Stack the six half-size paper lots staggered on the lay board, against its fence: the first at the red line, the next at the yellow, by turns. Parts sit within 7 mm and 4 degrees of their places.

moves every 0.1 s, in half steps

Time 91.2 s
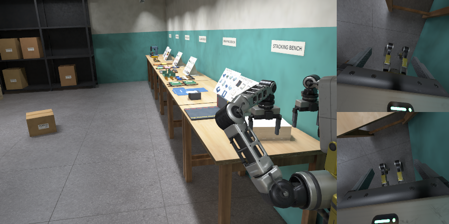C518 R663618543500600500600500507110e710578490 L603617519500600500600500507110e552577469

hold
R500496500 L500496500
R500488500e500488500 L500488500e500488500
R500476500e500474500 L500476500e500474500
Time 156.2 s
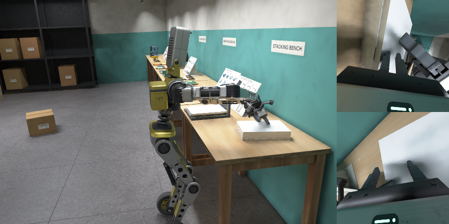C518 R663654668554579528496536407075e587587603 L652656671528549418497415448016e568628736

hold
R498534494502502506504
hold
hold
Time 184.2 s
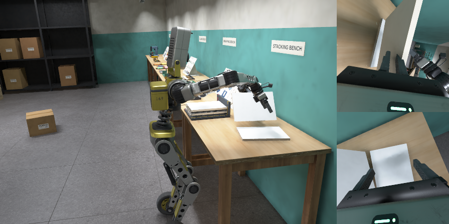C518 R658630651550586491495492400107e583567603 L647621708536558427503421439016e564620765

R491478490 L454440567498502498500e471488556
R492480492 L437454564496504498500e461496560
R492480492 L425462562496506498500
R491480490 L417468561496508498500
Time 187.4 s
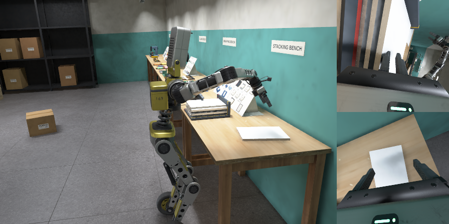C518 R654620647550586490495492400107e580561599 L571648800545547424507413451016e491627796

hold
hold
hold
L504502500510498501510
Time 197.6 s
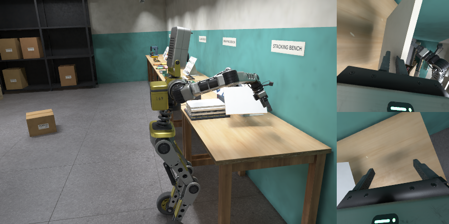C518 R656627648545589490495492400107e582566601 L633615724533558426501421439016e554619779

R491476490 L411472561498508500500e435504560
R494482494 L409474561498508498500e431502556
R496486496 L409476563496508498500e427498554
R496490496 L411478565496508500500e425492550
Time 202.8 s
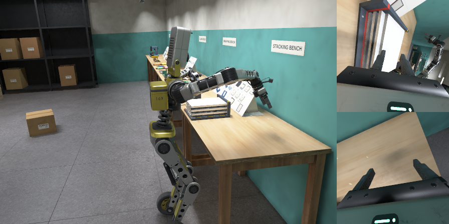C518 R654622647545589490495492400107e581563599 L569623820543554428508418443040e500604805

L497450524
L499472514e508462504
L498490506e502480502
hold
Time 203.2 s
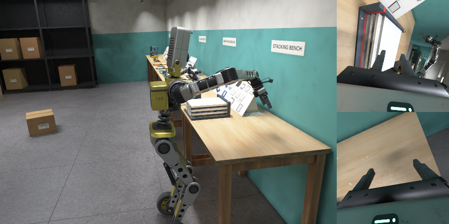C518 R654622647545589490495492400107e581563599 L568616824543554428508418443040e502595806

hold
hold
hold
hold
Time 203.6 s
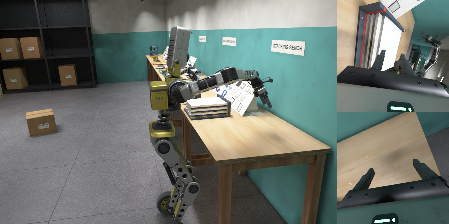C518 R654622647545589490495492400107e581563599 L568616824543554428508418443040e502595806

hold
hold
hold
hold
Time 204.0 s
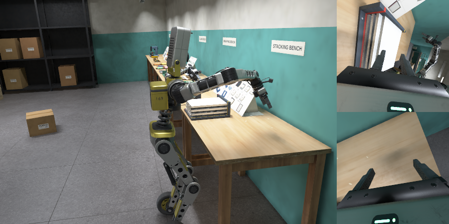C518 R654622647545589490495492400107e581563599 L568616824543554428508418443040e502595806

done
